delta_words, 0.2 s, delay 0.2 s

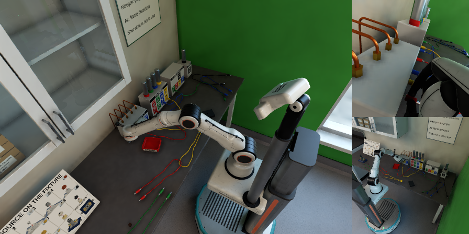R -342 1160 952, -23 94 27, 53 -11 84, 0, tips 21 53 153, 26 80 156, 9 64 89, -14 62 79, -31 60 72. Base. Camera 2049, -5 73 68, 100 7 0

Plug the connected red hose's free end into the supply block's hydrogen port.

R down 3 away 2 ccw 2t500499500i500501500m500500499r500500499l500500500 B500500500
